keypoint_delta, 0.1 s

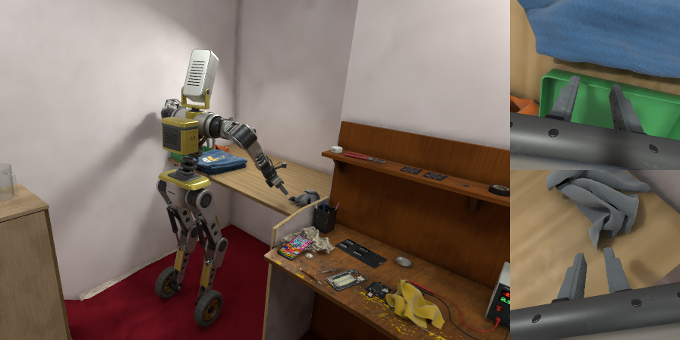R 192 601 1461, 62 76 20, 30 1 -95, 24. L -293 558 2175, 7 99 -7, -70 0 -72, 40. Base. Camera 1492, 2 32 95, 100 -6 0

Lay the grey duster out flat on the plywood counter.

R503512493500497507505496509 L500500500500500499500500499
